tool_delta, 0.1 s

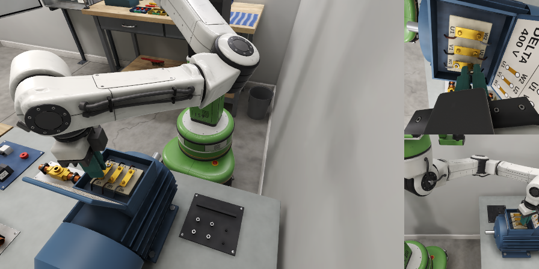R -235 393 276, 0 100 0, 5 0 -100, 9. Base. Camera 664, 0 71 70, 100 0 0

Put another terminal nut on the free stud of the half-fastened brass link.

R500500502500500500491 B500500500
